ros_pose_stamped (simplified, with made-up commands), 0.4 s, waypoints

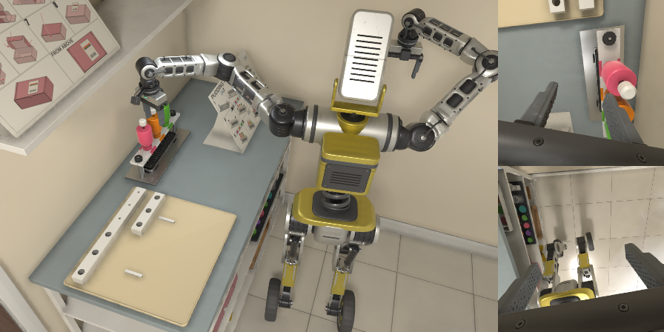R 366 -170 415, 0 0 -100, 0 -100 0, 110. L 76 688 295, 0 0 -100, 47 88 0, 60. Base. Camera -1074 164 1250, 71 11 -70, 17 -99 2
right_pose: {position: {x: 0.3659, y: -0.1704, z: 0.4155}, orientation: {x: -1.000, y: 0.000, z: 0.000, w: 0.000}}
right_gripper: {position: 0.1100}
left_pose: {position: {x: 0.0756, y: 0.6879, z: 0.2954}, orientation: {x: 0.243, y: 0.970, z: 0.001, w: 0.001}}
left_gripper: {position: 0.0596}
base: {forward: 0.0000, left: 0.0000, turn_left: 0.000}

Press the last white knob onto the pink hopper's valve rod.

right_pose: {position: {x: 0.3656, y: -0.1712, z: 0.4157}, orientation: {x: -1.000, y: 0.000, z: 0.000, w: 0.000}}
left_pose: {position: {x: 0.0494, y: 0.6632, z: 0.2954}, orientation: {x: 0.248, y: 0.969, z: 0.001, w: 0.000}}
